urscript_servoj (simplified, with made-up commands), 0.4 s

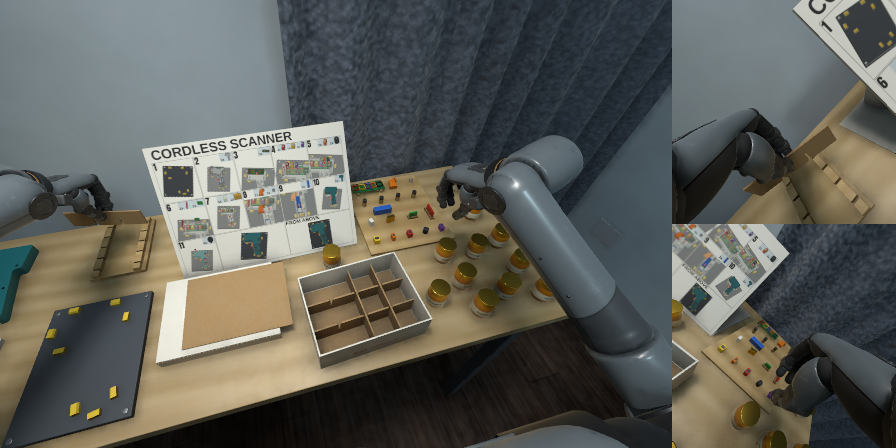R joints -2 44 6 128 38 -79 12, 515 -357 166, 8 -6 -100, 99 14 7, 18, tips 17 30 123, 25 64 124, 6 64 125, -13 40 67. L joints 54 75 -65 87 73 -36 20, 697 379 138, 9 -1 -100, -98 20 -9, 0, tips 17 -40 123, 24 -54 125, 6 -54 124, -13 -41 58. Torso joints 661. Base. Camera 127 -17 614, 66 -15 -74, -22 -97 0
right: servoj([-0.0407, 0.7627, 0.1027, 2.2372, 0.6624, -1.3806, 0.2175])
right: rq_move(207)
right: set_thumb([0.017, 0.030, 0.123])
right: set_index([0.025, 0.064, 0.124])
right: set_middle([0.006, 0.064, 0.125])
right: set_ring([-0.013, 0.040, 0.067])
left: servoj([0.9485, 1.3034, -1.1306, 1.5142, 1.2785, -0.6196, 0.3527])
left: rq_move(255)
left: set_thumb([0.017, -0.040, 0.123])
left: set_index([0.024, -0.054, 0.125])
left: set_middle([0.006, -0.054, 0.124])
left: set_ring([-0.013, -0.041, 0.058])
set_torso([0.661])
set_base([0.000, 0.000, 0.0000])

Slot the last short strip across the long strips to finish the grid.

right: servoj([-0.0384, 0.7644, 0.1051, 2.2401, 0.6651, -1.3859, 0.2193])
right: rq_move(206)
right: set_thumb([0.017, 0.029, 0.123])
right: set_index([0.025, 0.065, 0.124])
left: servoj([0.8875, 1.5183, -1.1106, 1.8908, 1.3633, -0.5775, 0.2556])
left: rq_move(254)
left: set_thumb([0.019, -0.053, 0.118])
left: set_index([0.023, -0.046, 0.122])
left: set_middle([0.006, -0.047, 0.121])
left: set_ring([-0.013, -0.042, 0.056])
set_torso([0.658])
set_base([0.000, 0.000, -0.0003])
